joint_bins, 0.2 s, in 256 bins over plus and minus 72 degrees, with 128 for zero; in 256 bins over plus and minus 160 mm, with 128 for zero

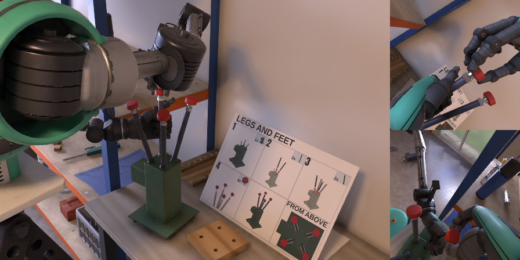R joints 77 -2 -74 40 97 -79 -53, 514 83 391, -15 -14 -98, -7 99 -13, 26, tips 16 26 124, 24 67 125, 6 67 124, -10 41 65, -22 39 59. L joints 27 36 -66 81 52 25 96, 508 18 316, 23 -96 15, -96 -20 19, 0, tips 64 -98 78, 23 -43 56, 5 -45 53, -12 -44 53, -28 -41 61. Torso joints 438. Base. Camera -283 -741 897, 66 58 -48, 66 -75 1

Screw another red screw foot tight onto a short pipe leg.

129 126 128 123 130 126 124 22 130 140 122 127 122 126 128 122 126 128 128 127 128 128 127 128 128 128 128 128 128 128 0 128 128 128 128 128 128 128 128 128 128 128 128 128 128 128 128 128 128 128
